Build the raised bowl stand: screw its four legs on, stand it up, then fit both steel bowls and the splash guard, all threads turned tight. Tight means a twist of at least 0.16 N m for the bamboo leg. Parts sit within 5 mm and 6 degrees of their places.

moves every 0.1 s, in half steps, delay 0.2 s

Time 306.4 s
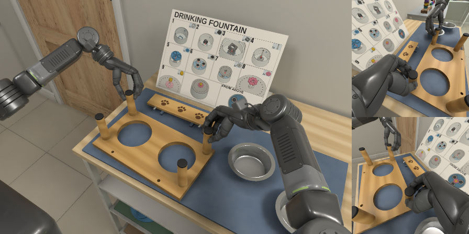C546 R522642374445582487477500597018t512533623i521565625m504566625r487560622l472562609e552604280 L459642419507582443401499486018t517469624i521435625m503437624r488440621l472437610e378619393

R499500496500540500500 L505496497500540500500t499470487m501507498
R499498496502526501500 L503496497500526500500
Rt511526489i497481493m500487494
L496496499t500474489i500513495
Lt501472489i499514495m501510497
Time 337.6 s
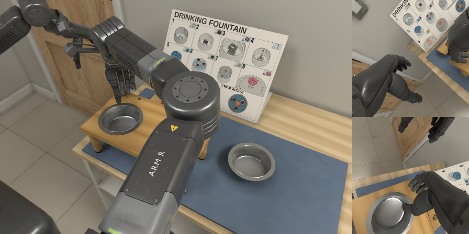C546 R456626404505595470484530594045t515519625i520583625m504575625r488575622l473576610e507576334 L429617439500600500429500430085t515503625i521403626m504404626r487403621l472404606e347600391

R614472460509496503500i500494500e590490439 L618488474499490502500
R612480461508494503500e583496435 L616490473499490502500
R608488462508494503500 L612490474500490500500
R606500461508494503500 L609500475501488498500
R608508462509494503500 L609514475503488499500
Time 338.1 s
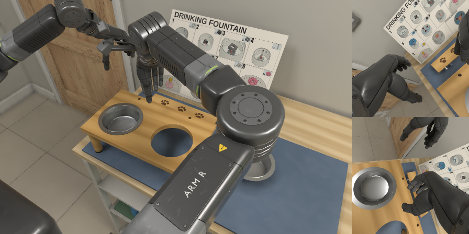C546 R482620395504597477480523595041t515519625i521574626m504575625r488575622l473576610e527573320 L456615433499600500434499425085t515503625i521403626m504404626r487403621l472404606e368599397

R609516463509496503500 L599540476502488501500
R610520461510496501500e556528422 L585566480500490500500
R608520462510494501500e547522423 L571586484501490498500
R605518463508494503500 L561592487503490499500
R607518464508496503500 L555594487503490499500
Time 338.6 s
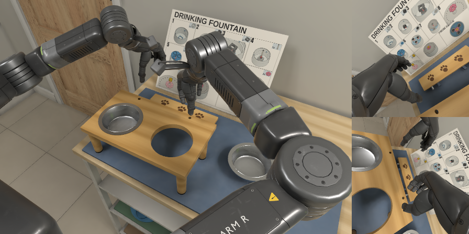C546 R510624386503599486475514596041t515519625i521574626m504575625r488575622l473576610e545579301 L482625428499600500442499418085t515503625i521403626m504404626r487403621l472404606e392601396

R607520464509496503500 L551590487500490500500e547534478
R604528465510494501500 L539566490500492500500e537522483
R596542466510494501500 L519528494
R573562472510494501500
R542580482509494503500 L494496500
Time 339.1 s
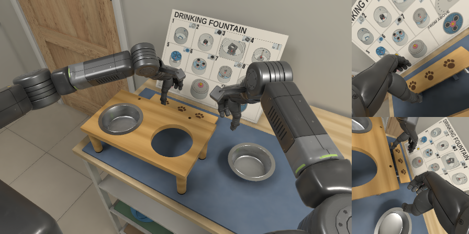C546 R538630377501600494470506595041t515519625i521574626m504575625r488575622l473576610e553587282 L495647425499600500449500414085t515503625i521403626m504404626r487403621l472404606e404610391

R517570493506496502500e501530485
R505536497
hold
L498498499
hold
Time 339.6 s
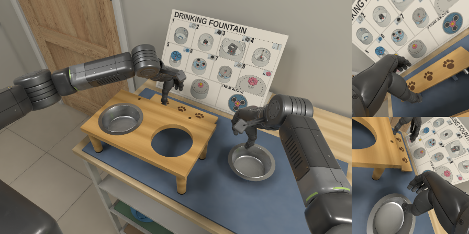C546 R547645375499600500467500594041t515519625i521574626m504575625r488575622l473576610e555595275 L495647425499600500449500414085t515503625i521403626m504404626r487403621l472404606e404611391

hold
hold
hold
R493496502 L496498501
hold
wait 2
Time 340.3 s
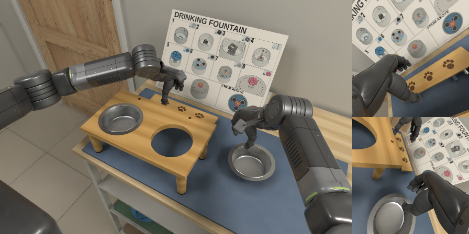C546 R546645375500600500467500594041t515519625i521574626m504575625r488575622l473576610e554595275 L495647425499600500449500414085t515503625i521403626m504404626r487403621l472404606e404611391

R499526497 L496520499
R499552497503500499500t500504500i500497500m500497500r500497500l500499500 L496542499
R497560497t500506500i500495500m500495500r500495500l500496500 L496550501
R499542497i500495500m500495500r500495500 L498540499499500497500t500498500i500502500m500502500r500503500l500503501
R499522497t500506500i500494500m500495500r500494500l500496500 L498532499t500496500i500504500m500504500r500505500l500505502
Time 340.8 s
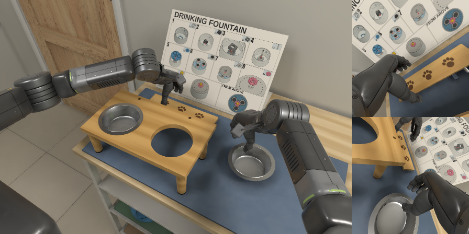C546 R546650375500600500467500594039t515519625i521574626m504574625r488575622l473576610e554597275 L494651425499600500449500414085t515503625i521403626m504404626r487403621l472404606e404613390

Rt500505500i500494500m500495500r500494500l500496500 L496524499t500496500i500504500r500505500l500505502
Rt500506500i500494500m500495500r500494500l500495500 L496512499t500496500i500504500m500504500r500505500l500506501
Rt499505500i500494500m500495500r500494500l500495500 Lt500496500i500504500m500504500r500505500
Rt499505500i500494500m500495500r500494500l500495500 Lt500496500i500504500m500504500r500505500l500504500
Rt500506500i500494500m500495500r500494500l500494500 Lt500497500i500504500m500505500r500505500l500503500
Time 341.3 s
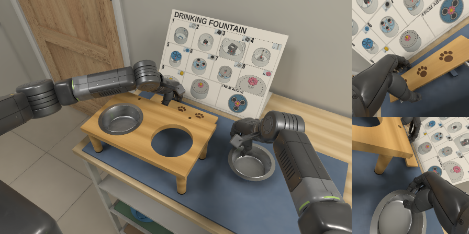C546 R546656374500600501467499594022t516528625i521564626m504566625r488565622l472569610e554600275 L494660425500600500449500414076t515499625i521408626m504408626r487408621l473412609e403617389

Rt500506500i500494500m500495500r500494500l500494500 Lt500496500i500504500m500505500r500505500l500504500
Rt500506500i500494500m500495500r500494500l500494500 Li500504500m500505500r500505500l500504500
Rt500501499i500498499m500495500r500494500l500494500 Lt500496500i500504500m500505500r500505500l500503500
Rm500495500r500495500l500494500 Lt500496500i500504500m500506500r500505500l500503500
Ri500499499m500495500l500494500 Lt500496500i500504500m500506500r500505500l500503500
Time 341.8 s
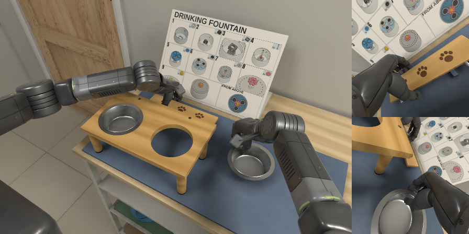C546 R546656374500600501467499594008t515535625i521557627m504558625r488556622l472560610e554600275 L494659425500600500449500414064t515493625i521414626m504415626r487416621l473419610e403617389

Rt501508498i500496499m500500499r500497499l500495500 Lt500501500i500505500m500501500r500501500l500503500
Rt502518495i499491497m500499498 Li500505500r500499500l500503500
R496496499498500499500t503526490i499486495m500497497r500496498 Li500501500l500503500
R496486501492500497500t503526489i499485494m500496498l501498499 L498498499t500489500i500503500m500504499r500501500l499500500
R495474503485500495500t503524490i499484494r501496498 Lt501479498i499508499m500507498r500502500l500499500
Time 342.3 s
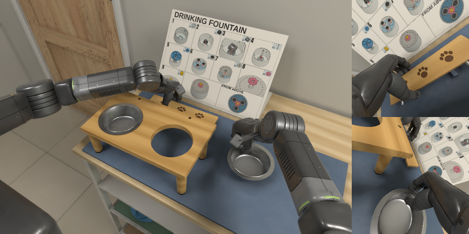C546 R546656374500600501467499594003t515537624i521556625m504553624r488551622l472552610e554600275 L494659425500600500449500414059t515493625i521420626m504419626r487420622l473424609e403617389

R496458505478500491500i499485494 Lt502472496i499513498m501509498r500503500
R496446505472500489500t503521491i499487495m500496498 L498496499r500504500
R496434505470500488500i499489495m500495498r500499500e485450556 L498490499t501473496i500516498m501511498l500502500
R495430503472500491500e483448558 L498480499m500511498
R496452501481500494500 L496462499
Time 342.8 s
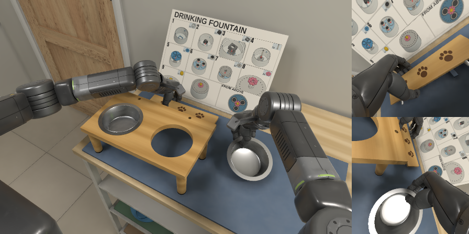C546 R546649374506599485467516593000t515541623i522553625m504552624r488548620l472551609e553594283 L495659425500600500449500414055t516490625i521420626m504420625r487420622l473424609e403617389

R496478499 L496448499m500510498r501504499
Rt502521491m501494497 L498436499
L499432497e506464508
R498498499 L499452497
hold
